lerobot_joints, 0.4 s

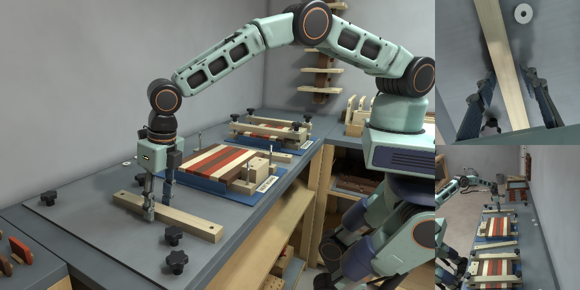R joints -43 65 -3 56 -4 54 51, 563 435 37, 14 -1 -99, -11 -99 -1, 51. Torso joints 365. Base. Camera 182 914 401, 39 -86 -32, -91 -41 0
{"j1.pos": -42.9, "j2.pos": 64.9, "j3.pos": -2.8, "j4.pos": 55.5, "j5.pos": -4.1, "j6.pos": 54.0, "j7.pos": 50.7, "grip.pos": 37, "t1.pos": 365.2, "forward.pos": 0.0, "left.pos": 0.0, "turn_left.pos": 0.0}

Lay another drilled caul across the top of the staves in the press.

{"j1.pos": -42.9, "j2.pos": 64.9, "j3.pos": -2.8, "j4.pos": 55.6, "j5.pos": -4.1, "j6.pos": 54.0, "j7.pos": 50.7, "grip.pos": 7, "t1.pos": 365.2, "forward.pos": 0.0, "left.pos": 0.0, "turn_left.pos": 0.0}
